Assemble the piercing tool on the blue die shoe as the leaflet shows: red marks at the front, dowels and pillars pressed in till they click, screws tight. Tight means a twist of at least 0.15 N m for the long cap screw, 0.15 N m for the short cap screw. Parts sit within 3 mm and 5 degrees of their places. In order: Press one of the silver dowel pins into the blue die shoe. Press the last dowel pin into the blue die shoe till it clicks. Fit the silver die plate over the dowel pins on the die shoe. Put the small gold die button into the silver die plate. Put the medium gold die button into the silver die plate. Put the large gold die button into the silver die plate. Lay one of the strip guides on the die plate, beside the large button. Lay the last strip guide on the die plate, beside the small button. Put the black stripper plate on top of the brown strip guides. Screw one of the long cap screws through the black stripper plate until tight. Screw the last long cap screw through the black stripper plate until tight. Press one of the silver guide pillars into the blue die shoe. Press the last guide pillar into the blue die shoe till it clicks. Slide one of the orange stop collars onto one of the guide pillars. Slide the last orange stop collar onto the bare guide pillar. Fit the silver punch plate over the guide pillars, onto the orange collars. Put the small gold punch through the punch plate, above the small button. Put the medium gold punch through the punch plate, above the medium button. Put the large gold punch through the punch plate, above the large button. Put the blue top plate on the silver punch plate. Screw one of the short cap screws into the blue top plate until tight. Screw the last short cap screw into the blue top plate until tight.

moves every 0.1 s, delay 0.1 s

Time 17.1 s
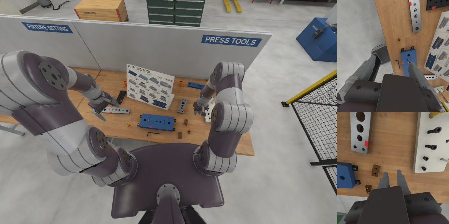C560 R556692356498600500599502516025e549570327 L413639329500600500550500587094e434534283

R570500508
R567499507500501499500
R563499506
R550499505500501498500
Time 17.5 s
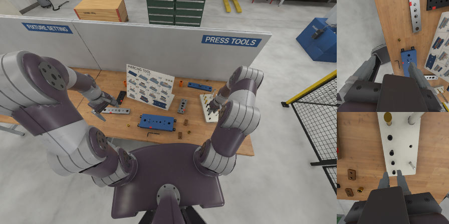C560 R584692360498600500599502514025e567574326 L413639329500600500550500587094e434534282

R535499504
R520499502
R508499501
R502499500
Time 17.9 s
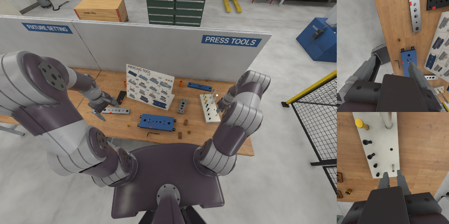C560 R597692361499600500599501513025e576579325 L413639329500600500550500587094e434534282

hold
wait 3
R499499499
R498499499
hold
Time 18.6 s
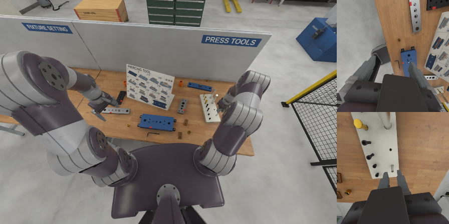C560 R597692361500600500599500513025e576579325 L413639329500600500550500587094e434534283

hold
R499499499
hold
R499500499
R500506498
R500513498
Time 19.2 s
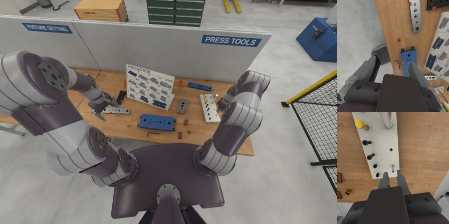C560 R597692362500600500599500513025e576579325 L413639329500600500550500587094e434534283

R500517498
R500518499
R500515499
R499511499
